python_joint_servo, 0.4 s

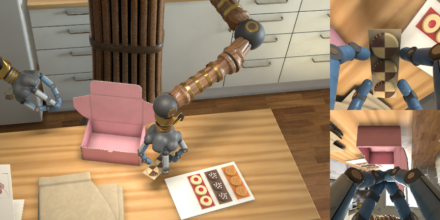R joints 81 63 -102 113 104 -62 -108, 558 -202 1057, 3 77 -64, -69 49 54, 3, tips 0 -13 178, 12 -2 179, 1 10 178, -11 -1 179. L joints 42 77 -104 90 76 -77 -28, 721 222 968, 0 1 -100, -20 98 1, 76, tips 0 48 178, 48 -1 178, 1 -47 178, -47 1 178. Torso joints 488. Base. Camera 1837 226 2365, -70 0 -71, -5 100 5
right.servo_j([1.407, 1.106, -1.775, 1.975, 1.817, -1.089, -1.889])
right.gripper.move(0.003)
right.move_thumb(0.000, -0.013, 0.178)
right.move_index(0.012, -0.002, 0.179)
right.move_middle(0.001, 0.010, 0.178)
right.move_ring(-0.011, -0.001, 0.179)
left.servo_j([0.738, 1.347, -1.807, 1.564, 1.332, -1.339, -0.486])
left.gripper.move(0.076)
left.move_thumb(0.000, 0.048, 0.178)
left.move_index(0.048, -0.001, 0.178)
left.move_middle(0.001, -0.047, 0.178)
left.move_ring(-0.047, 0.001, 0.178)
torso.move(0.488)
base.move(0.000, 0.000, 0.000)

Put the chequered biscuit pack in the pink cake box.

right.gripper.move(0.000)
right.move_thumb(0.000, -0.010, 0.177)
right.move_index(0.008, -0.002, 0.176)
right.move_middle(0.002, 0.006, 0.176)
right.move_ring(-0.007, -0.001, 0.176)
left.servo_j([0.723, 1.370, -1.839, 1.634, 1.342, -1.322, -0.690])
left.gripper.move(0.061)
left.move_thumb(0.000, 0.039, 0.175)
left.move_index(0.033, 0.009, 0.173)
left.move_middle(-0.007, -0.033, 0.173)
left.move_ring(-0.034, -0.007, 0.174)
